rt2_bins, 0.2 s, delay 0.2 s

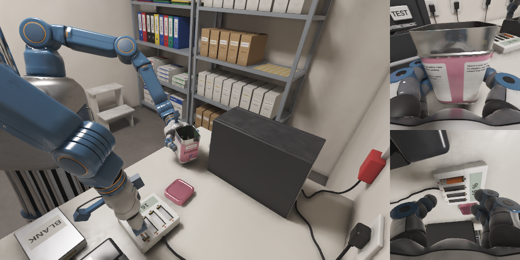R 486 -469 1005, 24 14 -96, -48 88 1, 58, tips 0 -41 116, 15 40 117, -15 39 117. L 617 -151 972, 39 -90 -20, -92 -39 -3, 67, tips 0 48 116, 15 -42 117, -15 -42 117. Camera 579 -774 1426, 10 84 -53, 100 -8 6

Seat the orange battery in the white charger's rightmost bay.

0 128 128 128 128 128 128 125 128 128 128 128 128 128 128 128 128 128 121 128 129 128 128 139 128 128 128 128 128 128 128 128 128
